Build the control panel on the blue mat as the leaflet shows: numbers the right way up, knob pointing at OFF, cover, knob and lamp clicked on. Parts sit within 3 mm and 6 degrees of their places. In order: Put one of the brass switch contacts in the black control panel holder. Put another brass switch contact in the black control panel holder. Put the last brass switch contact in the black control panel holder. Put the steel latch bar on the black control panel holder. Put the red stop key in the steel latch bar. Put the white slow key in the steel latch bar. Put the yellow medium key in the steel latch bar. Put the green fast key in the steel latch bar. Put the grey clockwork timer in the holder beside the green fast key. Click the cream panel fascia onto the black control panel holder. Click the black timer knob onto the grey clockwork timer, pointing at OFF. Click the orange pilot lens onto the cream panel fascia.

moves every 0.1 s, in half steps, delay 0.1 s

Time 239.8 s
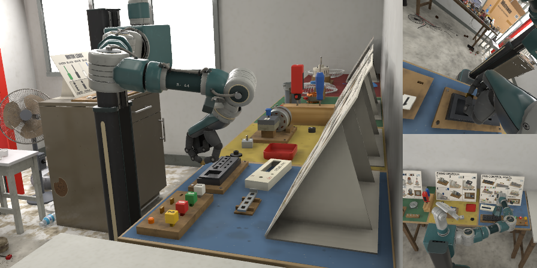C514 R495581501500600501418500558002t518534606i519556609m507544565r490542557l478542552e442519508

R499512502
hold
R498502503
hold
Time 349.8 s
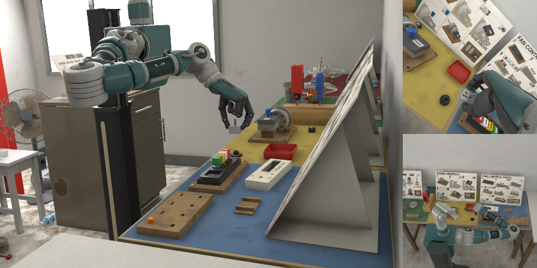C514 R519567545500600500596500474030t514524625i523569625m506569625r490542556l478542551e424526509

R460498395500508500500
R460504395500508500500
R462508393498508499500
R462518396498508499500
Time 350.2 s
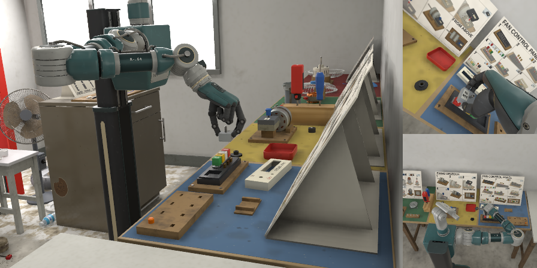C514 R511567523500600500595500469030t514524625i523569625m506569625r490542556l478542551e407514511

R464524401498508499500
R468532418500506500500
R475536436500504500500
R485534463
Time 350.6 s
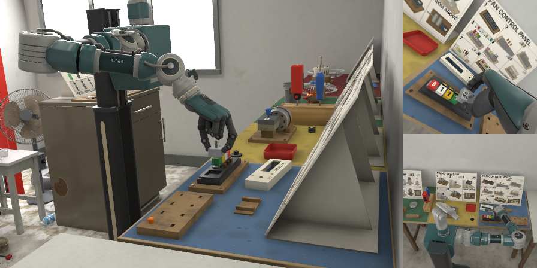C514 R503571503501600499593499464030t514524625i523569625m506569625r490542556l478542551e400506514

R493528484
R497518498
R498510503
R500504504
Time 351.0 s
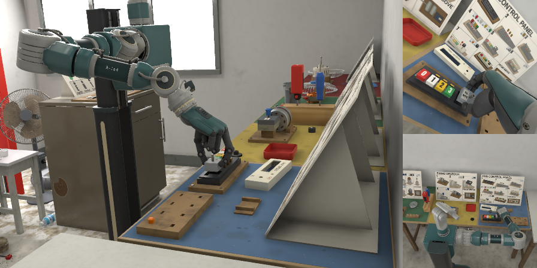C514 R501577497501600499593499464030t514524625i523569625m506569625r490542556l478542551e400506514

hold
R501500503
hold
Rt502515496i500494499r500501500
hold
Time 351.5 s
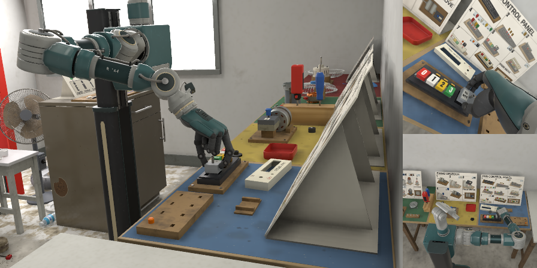C514 R502578497501600499593499464030t514524625i523569625m506569625r490542556l478542551e400507514

hold
hold
R498500503
R495502504502502501500
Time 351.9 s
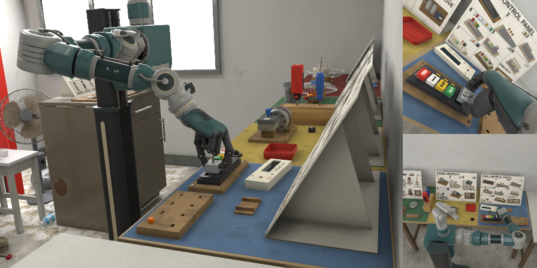C514 R502578497501600499593499464030t515525624i524569625m506569625r490543556l478542551e400507514

R495504504
R495506504502502501500
R498506503
R498508503
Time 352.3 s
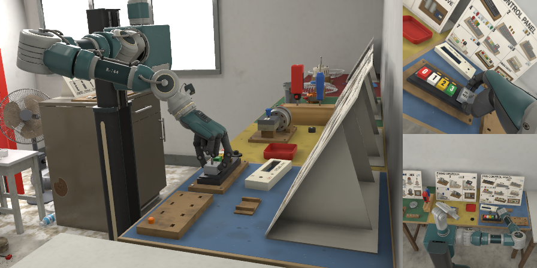C514 R501580498500600500593500463030t515525624i524569625m506569625r490543556l478542551e400507514

R501508503
R501508503
R501508503
R498506503
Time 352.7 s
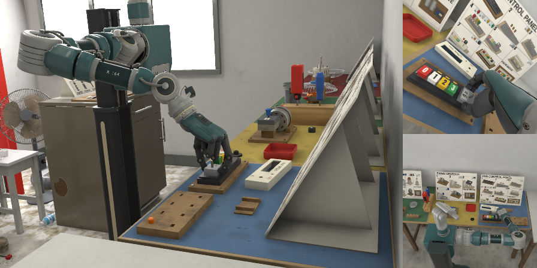C514 R501581498500600500593500463030t515525624i524569625m506569625r490543556l478542551e400507514

R498504503
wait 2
Rt501509498i499495499m500495499
Rt500502500i500499500m500499500
Rt500499500i500501500m500501500
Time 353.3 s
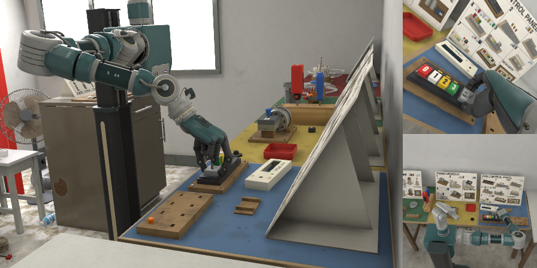C514 R501582498500600500593500463030t515524624i524569625m506569625r490543556l478542551e400507514

Rt500499500i500502500m500502500
Rt500499500i500502500m500503500
Rt500498500i500503500m500503500
Rt500494500i500506500m500508500r500499502l500499501
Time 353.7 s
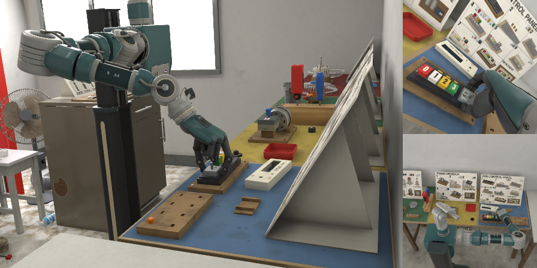C514 R501582498500600500593500463035t515522625i524572626m506571625r490543556l478542551e400507514

Rt500489500i500511500m500514500r500499504l501497503
Rt500485500i500515500m500521499l501498505
Rt501487500i500513500m500515500r500499506l500499503
Rm500506500r500499505l500500502
